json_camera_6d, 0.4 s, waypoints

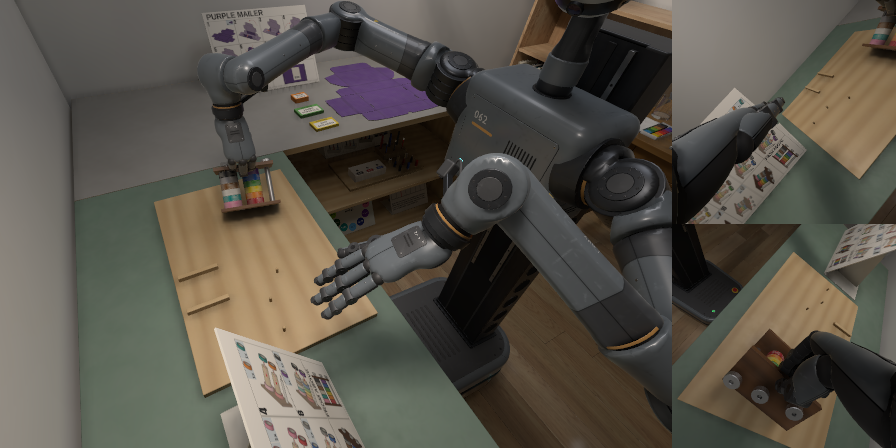R -225 -146 858, -22 33 92, 32 91 -26, 0, tips 17 42 121, 24 55 125, 6 54 125, -14 43 56. L 74 95 534, 0 69 72, 98 -16 15, 28, tips 58 -103 74, 33 -143 96, 6 -153 102, -22 -144 97. Base. Camera 660, 5 -70 -71
{"right": {"position": [-0.225, -0.146, 0.858], "rotation": [0.922, -0.237, 0.307, 0.320, 0.912, -0.256], "gripper": 0.000, "thumb": [0.017, 0.042, 0.121], "index": [0.024, 0.055, 0.125], "middle": [0.006, 0.054, 0.125], "ring": [-0.014, 0.043, 0.056]}, "left": {"position": [0.074, 0.095, 0.534], "rotation": [-0.220, -0.704, 0.675, 0.976, -0.157, 0.154], "gripper": 0.028, "thumb": [0.058, -0.103, 0.074], "index": [0.033, -0.143, 0.096], "middle": [0.006, -0.153, 0.102], "ring": [-0.022, -0.144, 0.097]}, "base": [0.000, 0.000, 0.000]}

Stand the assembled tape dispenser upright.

{"right": {"position": [-0.237, -0.156, 0.891], "rotation": [0.923, -0.234, 0.306, 0.366, 0.778, -0.510], "gripper": 0.000, "thumb": [0.020, 0.067, 0.109], "index": [0.023, 0.038, 0.117], "middle": [0.006, 0.037, 0.115], "ring": [-0.013, 0.043, 0.057]}, "left": {"position": [0.075, 0.095, 0.534], "rotation": [-0.220, -0.704, 0.676, 0.975, -0.157, 0.154], "gripper": 0.028, "thumb": [0.059, -0.103, 0.074], "index": [0.033, -0.144, 0.096], "middle": [0.006, -0.153, 0.102], "ring": [-0.022, -0.144, 0.097]}, "base": [0.000, 0.000, -0.001]}
